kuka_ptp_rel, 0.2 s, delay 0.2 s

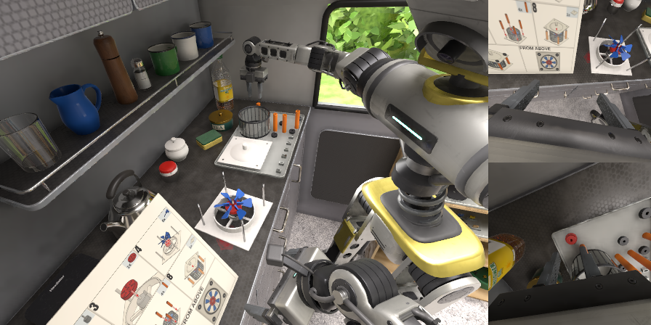R joints -32 75 45 57 72 -93 85, 226 -722 969, 0 0 -100, -79 62 0, 38. L joints 80 62 -95 136 53 -49 37, 390 106 1002, 43 -47 -77, -74 -67 0, 110. Torso joints 476. Base. Camera 441 306 1491, -10 -74 -66, -98 20 -8

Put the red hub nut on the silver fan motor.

R: PTP_REL {A1 1.60, A2 -0.86, A3 -4.65, A4 -0.80, A5 0.90, A6 3.30, A7 -0.09}
